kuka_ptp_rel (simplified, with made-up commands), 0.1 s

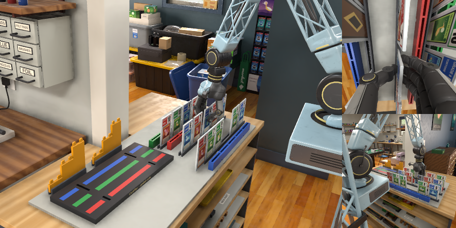R joints 15 30 -3 127 8 19 -21, 565 -147 99, 8 0 -100, 99 -7 8, 0, tips 0 -13 176, 30 10 178, 0 10 178, -30 10 178. Torso joints 583. Base. Camera 92 1245 743, 39 -83 -40, -89 -45 5

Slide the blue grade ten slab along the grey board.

PTP_REL {A1 -1.39, A2 -0.15, A3 -0.21, A4 0.28, A5 0.11, A6 -0.14, A7 1.10}
